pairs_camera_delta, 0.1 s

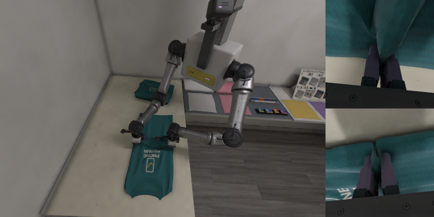R -174 236 1014, -7 69 72, 5 -72 70, 9. L 56 255 1016, -7 69 72, 5 -72 70, 7. Base. Camera 935, 7 -69 -72

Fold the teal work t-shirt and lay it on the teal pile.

R: position x=+1 y=-16 z=-18 rotation rx=+0.5 ry=+0.4 rz=-0.3 grip=-5 | L: position x=+2 y=-16 z=-18 rotation rx=+0.5 ry=-0.3 rz=-0.3 grip=-2 | base forward=+0 left=+0 turn_left=+0.0
